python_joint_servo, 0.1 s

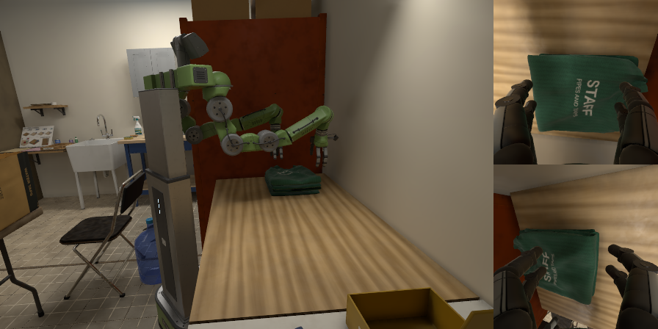R joints 30 16 62 39 141 148 -133, 574 -388 202, 20 26 -94, -58 -74 -33, 99, tips 18 -58 147, 18 58 147, -18 57 147, -18 -58 147. L joints -38 26 69 12 56 -136 -37, 497 -154 200, -5 -7 -100, 61 79 -9, 126, tips 18 74 146, 18 -74 147, -18 -73 147, -18 74 147. Torso joints 709. Base. Camera -583 -1180 533, 62 75 -25, 76 -65 -5
right.servo_j([0.523, 0.283, 1.086, 0.672, 2.458, 2.577, -2.322])
right.gripper.move(0.099)
right.move_thumb(0.018, -0.058, 0.147)
right.move_index(0.018, 0.058, 0.147)
right.move_middle(-0.018, 0.057, 0.147)
right.move_ring(-0.018, -0.058, 0.147)
left.servo_j([-0.660, 0.460, 1.209, 0.202, 0.986, -2.372, -0.653])
left.gripper.move(0.126)
left.move_thumb(0.018, 0.074, 0.146)
left.move_index(0.018, -0.074, 0.147)
left.move_middle(-0.018, -0.073, 0.147)
left.move_ring(-0.018, 0.074, 0.147)
torso.move(0.709)
base.move(0.000, 0.000, 0.000)

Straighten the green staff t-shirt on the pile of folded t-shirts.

right.gripper.move(0.100)
right.move_middle(-0.018, 0.058, 0.147)
left.servo_j([-0.679, 0.460, 1.212, 0.196, 0.994, -2.360, -0.638])
left.move_thumb(0.019, 0.073, 0.146)
left.move_index(0.018, -0.074, 0.146)
